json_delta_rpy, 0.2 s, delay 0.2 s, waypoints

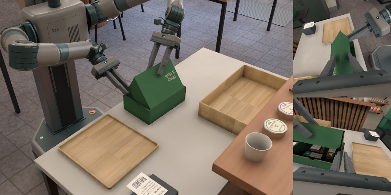R 624 -2 119, 86 13 -49, 16 -99 1, 14. L 656 133 180, 16 -61 -78, -99 -13 -10, 51. Base. Camera 1516 -674 927, -60 53 -61, 66 75 -1

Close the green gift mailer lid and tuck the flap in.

{"right": {"position": {"x": 53.3, "y": -69.5, "z": 13.2}, "rotation": {"roll": -14.9, "pitch": 3.8, "yaw": 7.0}, "grip": 0.15}, "left": {"position": {"x": -24.1, "y": -1.3, "z": -37.7}, "rotation": {"roll": 3.0, "pitch": -17.5, "yaw": 0.4}, "grip": 0.37}, "base": {"forward": -0.6, "left": 0.6, "turn_left": -0.1}}
